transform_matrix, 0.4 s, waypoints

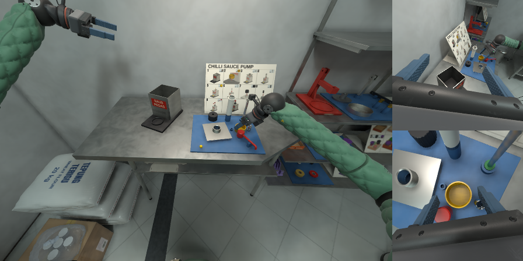R 731 -221 59, 41 30 -86, 60 -80 0, 79. L 812 361 453, 33 -89 -32, -94 -31 -13, 110. Base. Camera 146 5 541, 74 3 -67, 4 -100 0
right matrix: 0.690 0.600 0.405 0.731 0.520 -0.800 0.298 -0.221 0.503 0.005 -0.864 0.059; gripper: 0.079
left matrix: -0.015 -0.943 0.334 0.812 -0.348 -0.308 -0.885 0.361 0.937 -0.129 -0.323 0.453; gripper: 0.110
base: 0.000 0.000 0.000

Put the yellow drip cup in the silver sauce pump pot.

right matrix: 0.688 0.605 0.401 0.737 0.527 -0.796 0.297 -0.216 0.499 0.007 -0.867 0.040; gripper: 0.081
left matrix: -0.016 -0.942 0.334 0.812 -0.349 -0.308 -0.885 0.361 0.937 -0.130 -0.324 0.453
